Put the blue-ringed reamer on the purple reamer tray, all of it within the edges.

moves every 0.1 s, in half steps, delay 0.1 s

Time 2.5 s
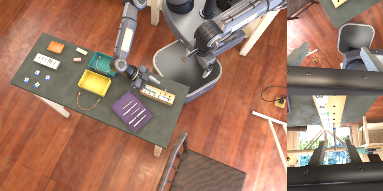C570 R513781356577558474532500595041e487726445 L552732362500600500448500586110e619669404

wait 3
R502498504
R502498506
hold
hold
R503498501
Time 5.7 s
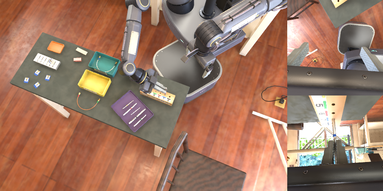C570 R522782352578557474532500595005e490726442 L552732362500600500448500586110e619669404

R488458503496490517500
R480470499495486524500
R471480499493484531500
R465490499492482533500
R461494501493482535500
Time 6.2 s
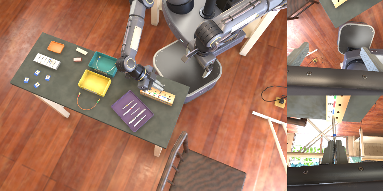C570 R517774352567571479521510597005e495720441 L552732362500600500448500586110e619669404

R459500499493482535500
R456500498492482533500
R454504497492482533500
R449506497491482536500
R447510498491482536500
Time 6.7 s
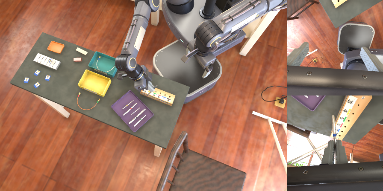C570 R505774351545587483500520598005e501720437 L552732362500600500448500586110e619669404

R450512499492484533500
R447516498492484533500
R445518498493482535500
R447520498493482535500
R449522497491482536500
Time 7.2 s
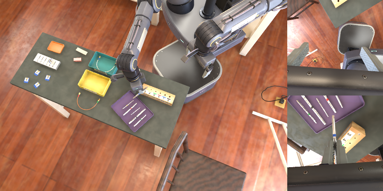C570 R491779350519597482477522595005e504719435 L552732362500600500448500586110e619669404

R452524498491482536500
R452524498493482535500
R454526499492484533500
R459528499490484534500e499480509
R463528500490482534500
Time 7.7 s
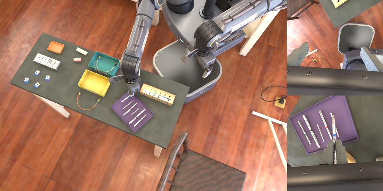C570 R478786349491597476456518588005e505715437 L552732362500600500448500586110e619669404

R468532500492482533500
R474532500493482535500
R480534499493482535500
R486530502493484531500
R490528502493486526500
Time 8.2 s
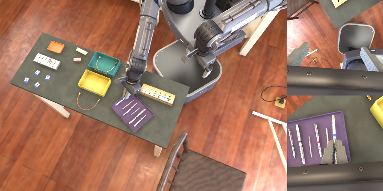C570 R471795348467588466438506578005e508710437 L552732362500600500448500586110e619669404

R496520502493490520500
R501514502497494514500
R502506504499498507500
hold
hold
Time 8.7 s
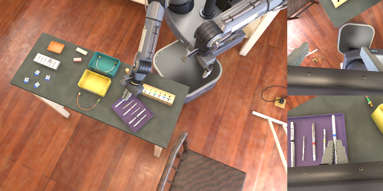C570 R470799348458582461432500574005e514710435 L552732362500600500448500586110e619669404

hold
R499508503
R499518503
R499520503501500502500
R499516503
R501512502
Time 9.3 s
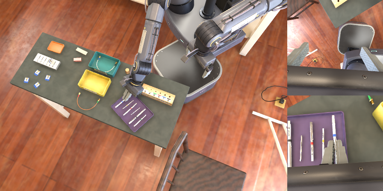C570 R470802348458582461432500574005e514712434 L552732362500600500448500586110e619669404

R501508502
hold
R501500502
hold
hold
R502498504500500500512
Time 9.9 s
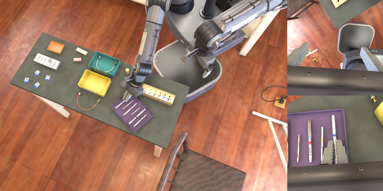C570 R470805348457582461432499574005e514713433 L552732362500600500448500586110e619669404

hold
hold
hold
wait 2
R501490502
R501474502
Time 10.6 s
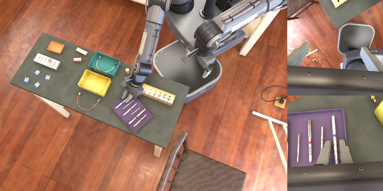C570 R470805348457582462432499574017e515713433 L552732362500600500448500586110e619669404

R505448507
R511424511
R518414517
R519418520
R519432520500500500523
